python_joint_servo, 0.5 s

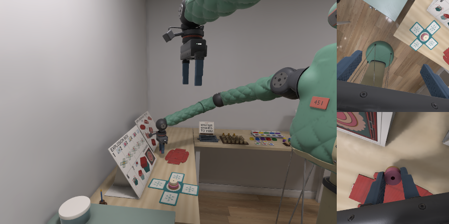R joints 17 76 -36 89 75 -72 -5, 625 -737 909, 0 0 -100, 23 -97 0, 29. L joints 107 20 -83 106 -72 97 -92, 633 -110 1444, 0 0 -100, 0 -100 0, 110. Torso joints 881. Base. Camera 824 419 1457, -21 -96 -20, -98 21 0
right.servo_j([0.290, 1.319, -0.621, 1.558, 1.316, -1.249, -0.086])
right.gripper.move(0.029)
left.servo_j([1.861, 0.344, -1.455, 1.847, -1.254, 1.694, -1.603])
left.gripper.move(0.110)
torso.move(0.881)
base.move(0.000, 0.000, 0.000)

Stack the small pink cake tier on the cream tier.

right.servo_j([0.325, 1.293, -0.631, 1.793, 1.233, -1.351, 0.086])
right.gripper.move(0.026)
left.servo_j([1.861, 0.342, -1.455, 1.844, -1.254, 1.694, -1.603])
